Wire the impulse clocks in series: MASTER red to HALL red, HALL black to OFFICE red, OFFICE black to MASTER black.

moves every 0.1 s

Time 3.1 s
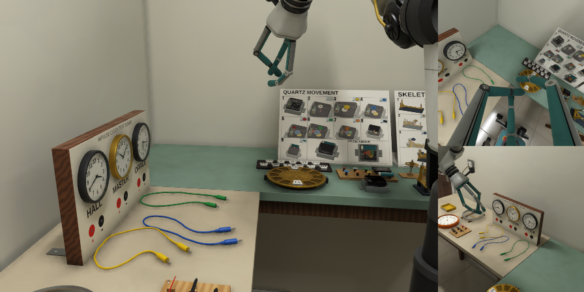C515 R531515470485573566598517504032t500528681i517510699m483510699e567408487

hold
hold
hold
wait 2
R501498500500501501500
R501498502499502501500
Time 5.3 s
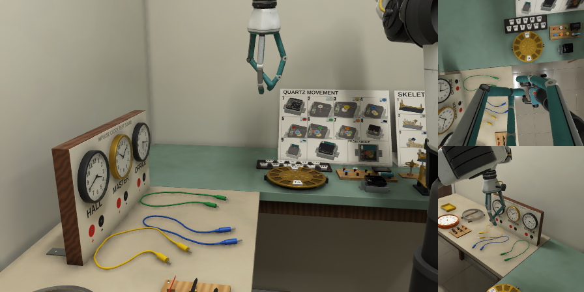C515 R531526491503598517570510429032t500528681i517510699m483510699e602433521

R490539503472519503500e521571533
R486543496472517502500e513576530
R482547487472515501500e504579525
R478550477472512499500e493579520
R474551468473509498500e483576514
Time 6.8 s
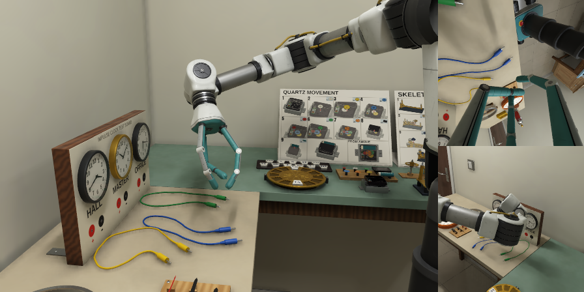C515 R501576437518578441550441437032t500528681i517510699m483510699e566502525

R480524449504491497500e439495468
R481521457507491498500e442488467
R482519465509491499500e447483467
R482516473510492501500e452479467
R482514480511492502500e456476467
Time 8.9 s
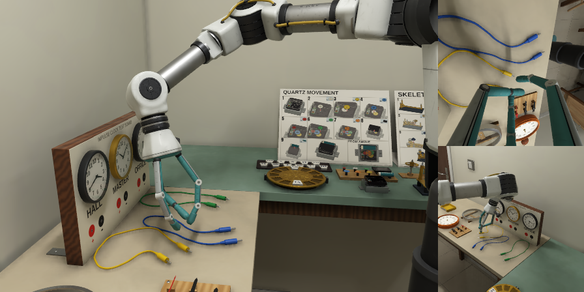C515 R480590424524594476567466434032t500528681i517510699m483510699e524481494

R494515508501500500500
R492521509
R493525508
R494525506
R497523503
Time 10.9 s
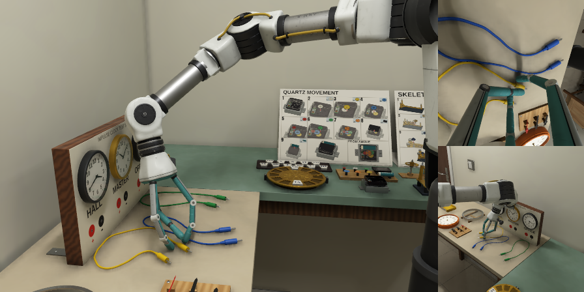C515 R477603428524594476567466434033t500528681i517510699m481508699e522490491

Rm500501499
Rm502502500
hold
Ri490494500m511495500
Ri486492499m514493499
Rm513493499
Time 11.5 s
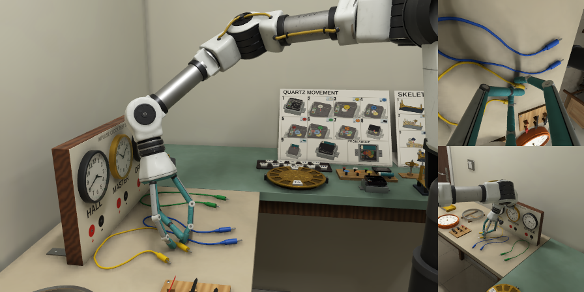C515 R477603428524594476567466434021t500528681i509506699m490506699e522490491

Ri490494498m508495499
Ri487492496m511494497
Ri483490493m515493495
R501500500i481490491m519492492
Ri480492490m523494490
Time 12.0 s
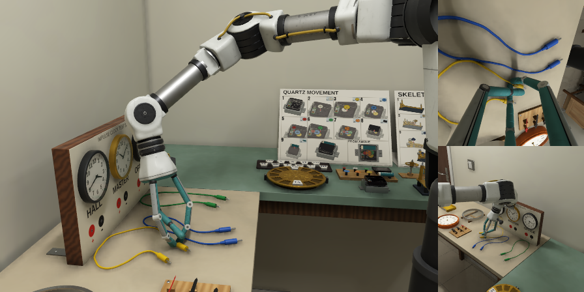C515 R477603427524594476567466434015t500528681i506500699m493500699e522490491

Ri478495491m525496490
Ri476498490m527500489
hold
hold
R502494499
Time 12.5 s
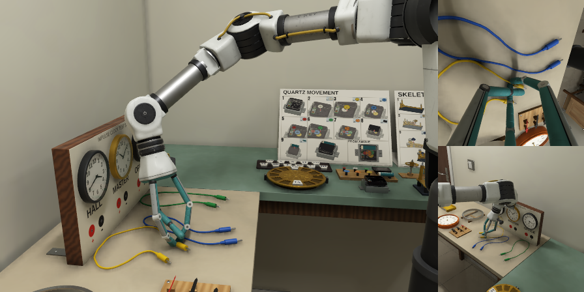C515 R477603428524594476567466434014t500528681i506500699m494500699e522490491

R502487499
R501473499
R501462499e502479506
R501460499e504477507
R501466499e503481505
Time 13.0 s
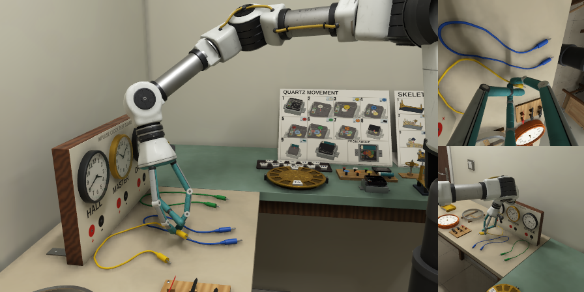C515 R477595428524594476567466433014t500528681i506500699m494501699e523484493

R501478499
R501488499
hold
hold
hold
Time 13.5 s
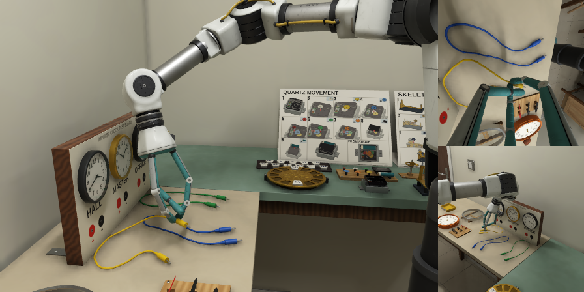C515 R477588428524594476567466434014t500528681i506500699m494501699e524481494

hold
R502498499501497500500
R503497499501494501500
R504496499502487502500
R506495498502481503500
R508493498502474503500
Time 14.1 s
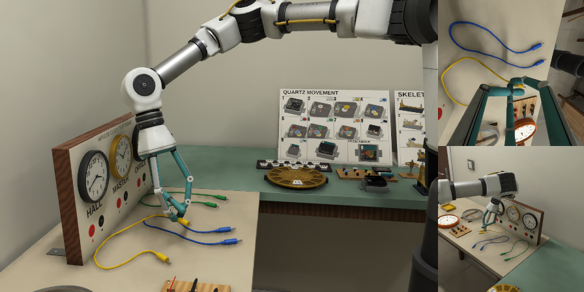C515 R478588428525595480574468441014t500528681i506500699m494501699e523480492

R508493499502469503500
R508493500502466503500
R508493501501465502500
R507493501501464500500
R506493500500464499500
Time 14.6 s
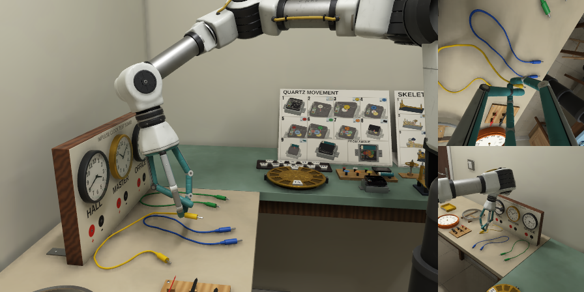C515 R481586429528596494594472479014t500528681i506500699m494501699e520478488

R505494501500465498500e492495485
R505494501500465497500
R504494502501465496500
R503495501502465496500
R503495502502465497500
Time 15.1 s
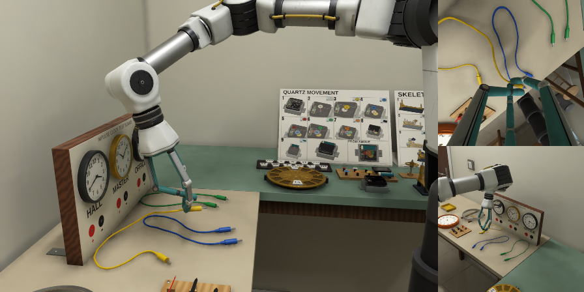C515 R482584431531595507593468520014t500528681i506500699m494501699e517476482

R503495502501464498500
R503495503500464499500
R503495503500464500500
R502495503500465500500
R501495504501465500500
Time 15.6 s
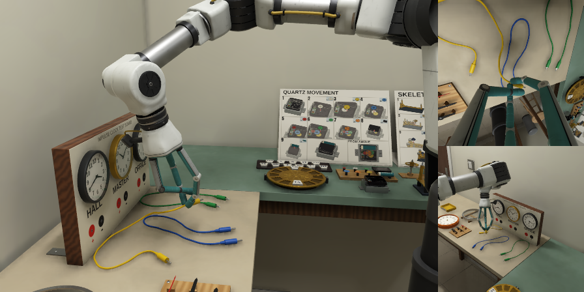C515 R483582433525594522572466561014t500528681i506500699m494501699e515473478

R501496504501465500500
R501496505501464500500e501488499
R500497505500464500500
R500497506500464500500
R499498506500465500500
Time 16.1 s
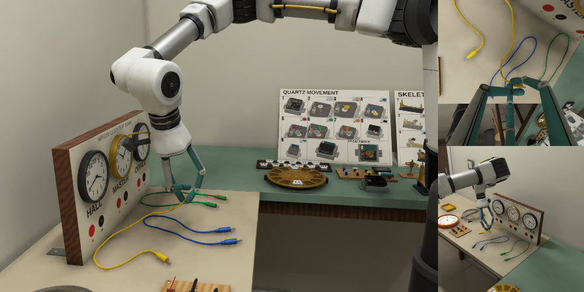C515 R481581436510594532530466589014t500528681i506501699m494501699e516469478

R498498507500465500500
R498498507500465500500
R497498508500464500500e509501518
R497499508500464500500e511503522
R496499509500464500500e512503523
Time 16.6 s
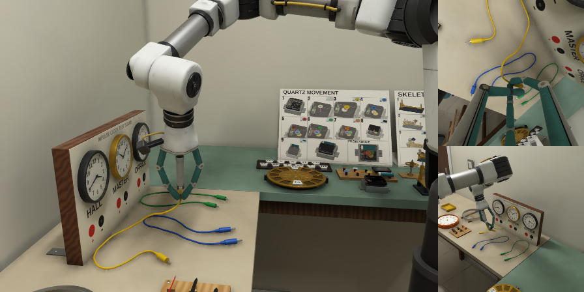C515 R479581440494594533484466593014t500528681i506501699m494501699e519467483

R495500509500465500500
R494500509501465500500
R493501509501465500500
R493501509500464500500
R492502509500464500500e519508529
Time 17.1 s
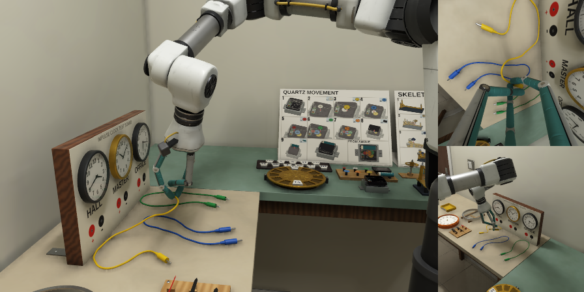C515 R475582443479594527443466575014t500528681i506501699m494501699e524466492

R491502510500464500500e522513533
R487504512500465501500e522512531
R482506514500465501500
R478508515500466501500
R476510514500469500500
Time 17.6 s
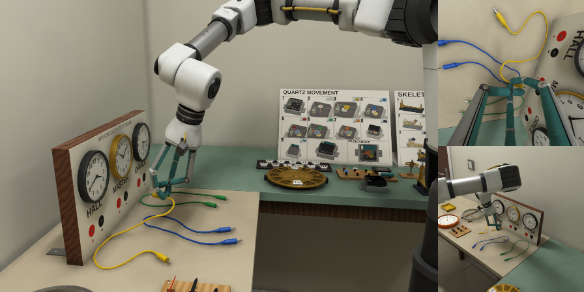C515 R468584448469594514415466540014t500528681i506501699m494501699e532470502

R474512512500476500500
R473514510500483501500
R476512507500490501500
R482509504500494501500
R490505501
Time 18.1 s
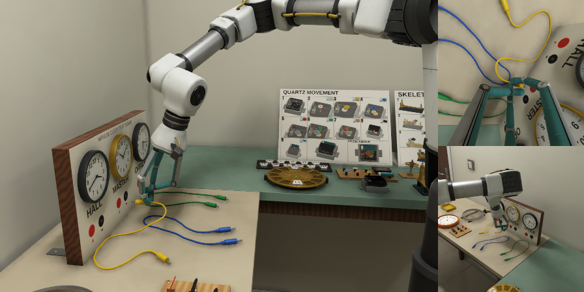C515 R458589452467594506408466519014t500528681i506501699m494501699e533474504

R496502500
hold
hold
hold
R499499499
R497499499500500501500
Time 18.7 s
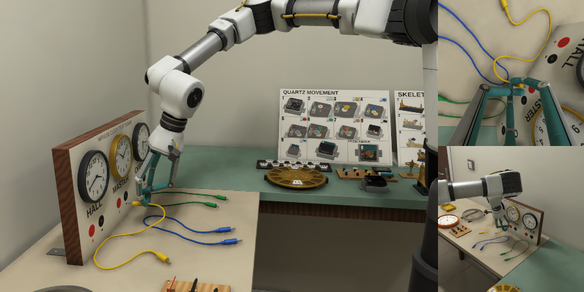C515 R457590452466594505408466517014t500528681i506501699m494501699e532475504

R494499500500500502500
R492500500501500503500
R491500501501499504500
R490500500
R492500500500500503500
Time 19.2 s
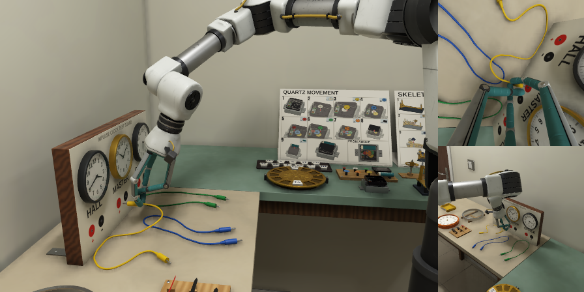C515 R453590452463593506409462517014t500528681i506501699m494501699e532475503

R494499500
R496499500
R496498500
hold
R499499499
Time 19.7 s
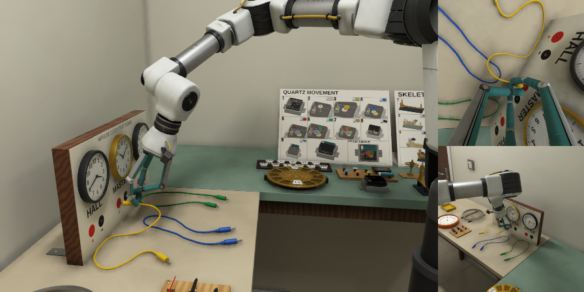C515 R451591453461592506409461517014t500528681i506501699m494500699e531476503

hold
hold
R499498499
R497498500
R495498500
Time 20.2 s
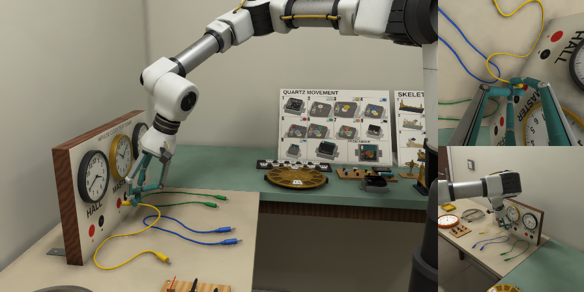C515 R450591453462592506409461517014t500528681i506500699m494500699e531476503

R494498500
R493498500
R493498500
R493498500
R492498500
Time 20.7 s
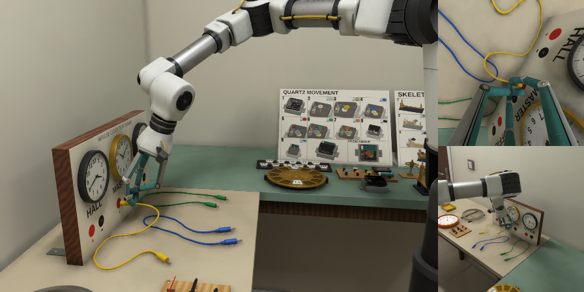C515 R448591453462592506409461517014t500528681i506498698m494498698e530476502

hold
R495498499
R500498499
R503498498e501498501
R504498499e501497501
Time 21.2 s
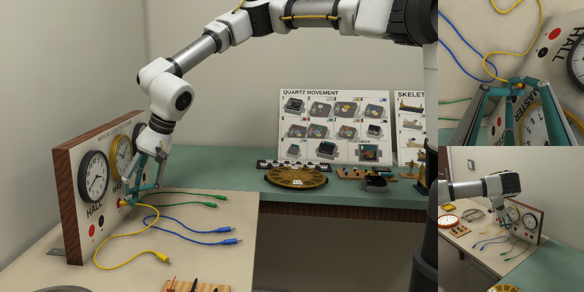C515 R448591453462592506409461517015t500528681i506497698m494497698e530476502

hold
hold
hold
hold
Ri511506499m489506499
Ri509505498m491505498
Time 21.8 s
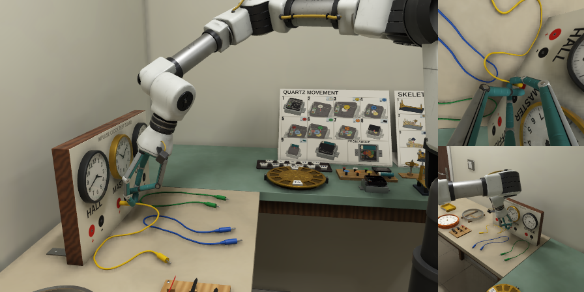C515 R448590453461592506409461517015t500528681i507499697m494500697e530475502

Ri509505498m491504498
Ri510506501m490506501
Ri504506503m495506503
Ri501505503m498505503
Ri498502502
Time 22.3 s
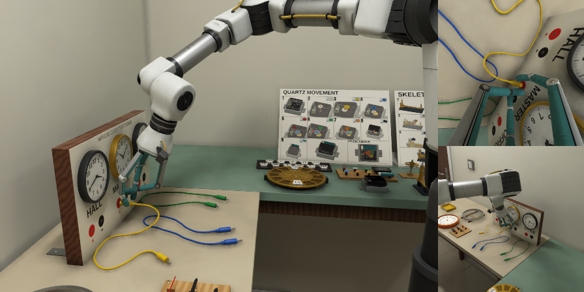C515 R448590453461592506409461517034t500528681i519509699m481509699e530475502

hold
hold
hold
R503500499501499503500
R505501498502499508500e505508507
R507503498503499514500e510512512
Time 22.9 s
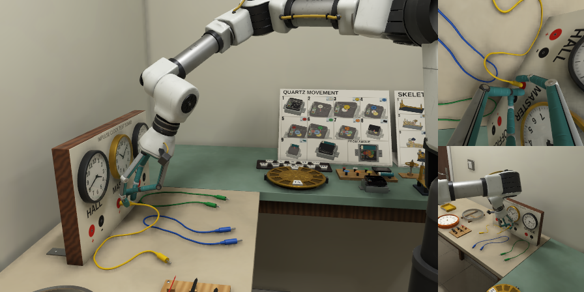C515 R449591453457590507411457516033t500528681i518510699m482509699e531476502

R509505498504499519500e510516513
R508506499504499522500
R507505497504498523500
R504504497503498520500
R503502497502499515500
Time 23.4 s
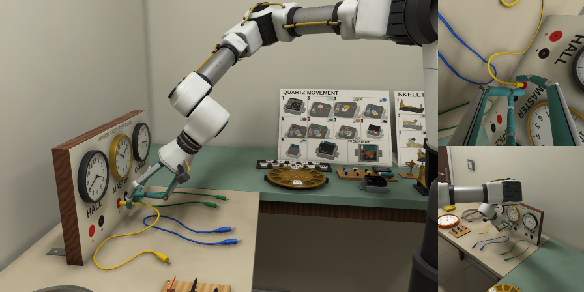C515 R450593453435575510426434511033t500528681i518510699m482509699e534482506

R501500498501499509500
R501500498
hold
hold
hold
R501498499
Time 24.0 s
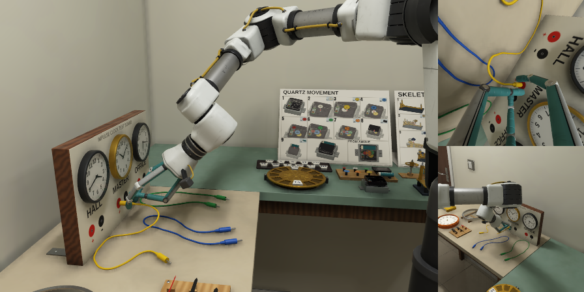C515 R450593453431571510430430510033t500528681i518510699m482509699e535485507

hold
hold
hold
R501498500
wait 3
Rt500490506i495498501m504498501
Ri492496498m507497499
Rt500490506i492496498m508496499
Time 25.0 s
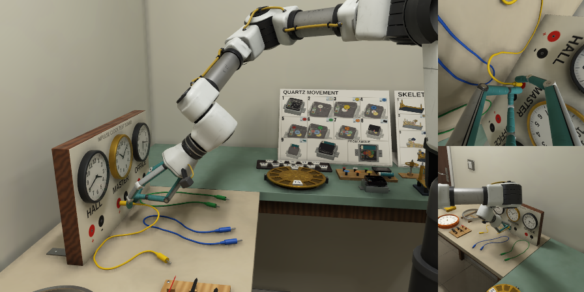C515 R450593453431571510429430510022t500520686i513508700m486508699e535485507

Rt500493505i491495498m508496498
Ri493496499m507496499
Ri493496499m507496499
Ri491496497m508496498
Ri490496496m510496496
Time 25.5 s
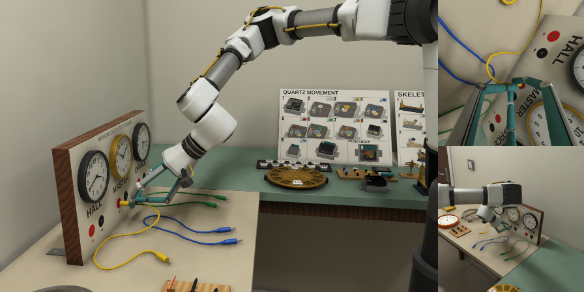C515 R449592453430571510430430510007t500513691i508503699m492503699e535485507

Ri489497496m511496496
Rm511497496
Ri488499496m512498496
Ri487500496m512499496
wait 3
R498497499
R495495499
R492494499
R490494500
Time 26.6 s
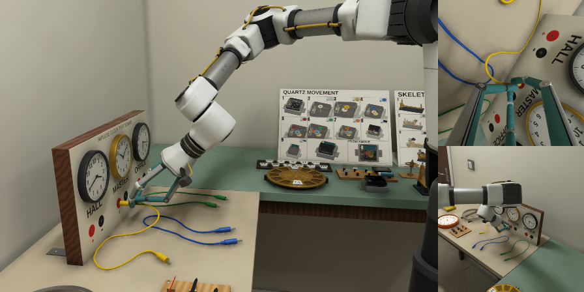C515 R449592453431572510429430511006t500513691i508501698m492501698e535485507

R488494500i488503497m512502497
R487494501
R486494501
R485494501
R487494501
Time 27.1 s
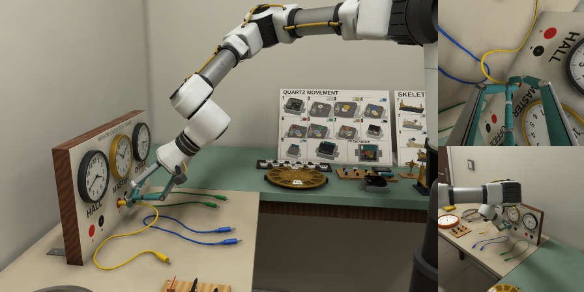C515 R446591453431572510429431511007t500513691i508497697m493497697e534484506

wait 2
Ri488510499m511510499
Ri488511499
hold
R492496500i488510499m512510499
R495497500
R499499499
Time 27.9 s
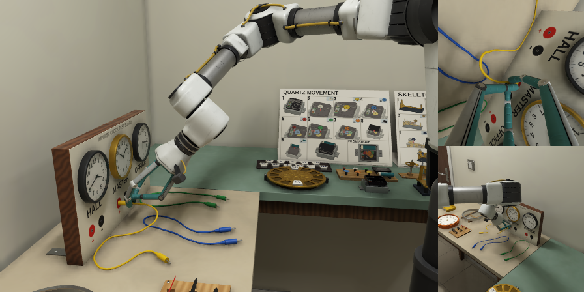C515 R446591453431572509429431511008t500513691i508495696m493495696e534484506

R504500499
R507501498
R508502498
R509501498
R507500498
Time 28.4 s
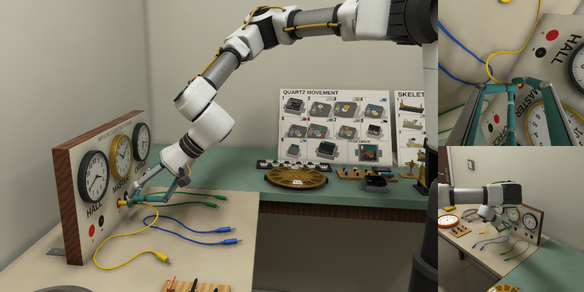C515 R448592453431571510429430510008t500513691i508505699m493504699e535485507

Ri487499496m512499496
Ri486497495m513497495
hold
hold
Rt500515490i513507500m485509500
Ri516509499m485509498
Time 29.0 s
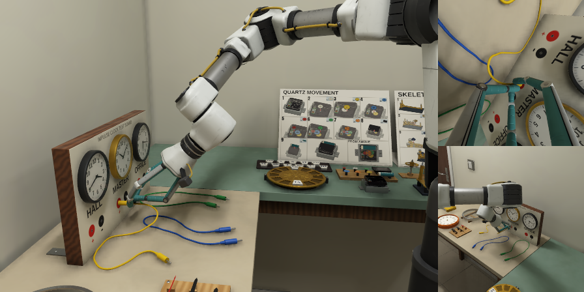C515 R449592453431571510429430510021t500522685i512508699m488508698e535485507

Rt500511492i516509499m485508498
Ri506503500m494502500
Ri497498501m502498502
Ri494496501m504497502
Rm505497501
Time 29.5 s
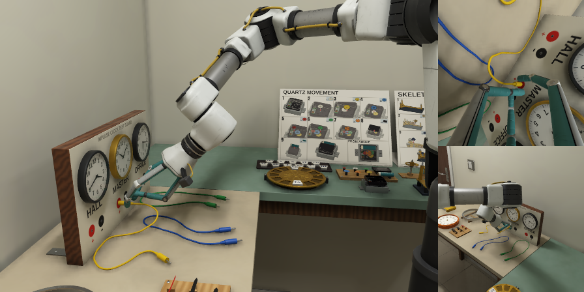C515 R449592453431571510429430510035t500528681i519511699m481511699e535485507

hold
hold
hold
R508493497500501500500e501495501
R515486495500502499500
R524477489499505492500
